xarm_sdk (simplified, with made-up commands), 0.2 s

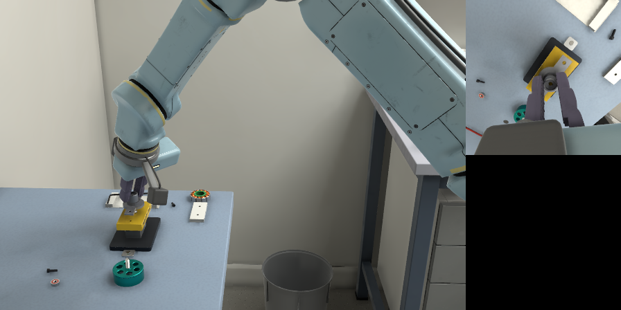R 584 -309 85, 28 -26 -92, -69 -73 0, 16. Base. Camera 360 487 502, 6 -92 -40, -100 -6 -1
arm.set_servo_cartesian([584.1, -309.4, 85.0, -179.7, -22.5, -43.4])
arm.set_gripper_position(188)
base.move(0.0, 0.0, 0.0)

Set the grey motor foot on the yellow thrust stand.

arm.set_servo_cartesian([584.1, -308.8, 79.6, -179.7, -22.5, -43.4])
arm.set_gripper_position(5)
base.move(-0.1, 0.0, 0.0)
